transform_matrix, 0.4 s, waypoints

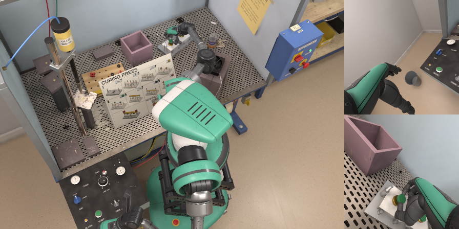R -37 -834 66, 1 -2 -100, 63 -78 2, 11, tips 17 28 106, 17 64 108, 6 45 63, -10 43 56, -22 41 51. L 410 314 254, 0 0 -100, -100 0 0, 96, tips 15 12 123, 21 -106 124, 4 -106 125, -13 -107 122, -28 -104 102. Base. Camera 279 691 1758, -12 -50 -86, -99 17 4
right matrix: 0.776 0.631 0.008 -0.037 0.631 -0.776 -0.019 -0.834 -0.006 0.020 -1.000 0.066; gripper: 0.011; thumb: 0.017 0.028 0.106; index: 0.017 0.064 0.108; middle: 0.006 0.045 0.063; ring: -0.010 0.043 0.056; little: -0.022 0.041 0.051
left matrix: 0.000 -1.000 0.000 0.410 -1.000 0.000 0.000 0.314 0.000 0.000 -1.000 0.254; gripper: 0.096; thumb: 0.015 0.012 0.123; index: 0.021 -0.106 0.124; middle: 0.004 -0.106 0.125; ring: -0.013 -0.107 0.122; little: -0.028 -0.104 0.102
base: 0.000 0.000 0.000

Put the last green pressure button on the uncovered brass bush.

right matrix: 0.776 0.631 0.008 -0.037 0.631 -0.776 -0.020 -0.835 -0.006 0.020 -1.000 0.060; gripper: 0.000; thumb: 0.017 0.033 0.104; index: 0.019 0.056 0.105; little: -0.021 0.041 0.051
left matrix: 0.000 -1.000 0.000 0.410 -1.000 0.000 0.000 0.314 0.000 0.000 -1.000 0.255
